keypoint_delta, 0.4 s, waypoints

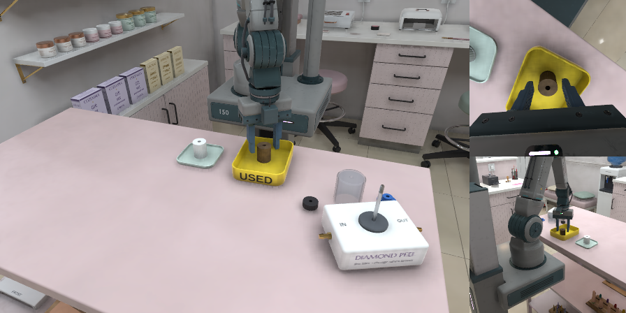R 55 401 671, 0 100 0, 97 0 24, 50. Base. Camera 445, -2 54 84, 100 4 0

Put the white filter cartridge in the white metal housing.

R460450510495500500505500500 B500500500
